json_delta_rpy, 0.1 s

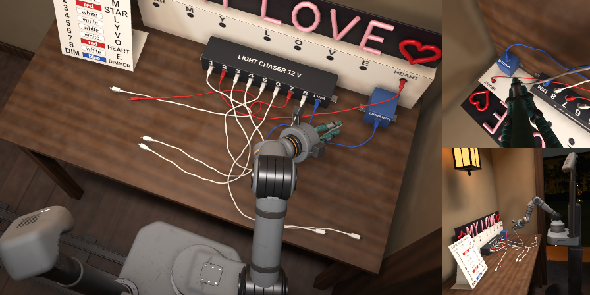R 601 -209 139, 71 -49 -50, -42 28 -86, 16. Base. Camera -75 -123 1522, 34 14 -93, 35 -94 -1

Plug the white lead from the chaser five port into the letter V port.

{"arm": {"position": {"x": 15.4, "y": 9.1, "z": 7.2}, "rotation": {"roll": 0.0, "pitch": -0.2, "yaw": 3.7}, "grip": 0.07}}
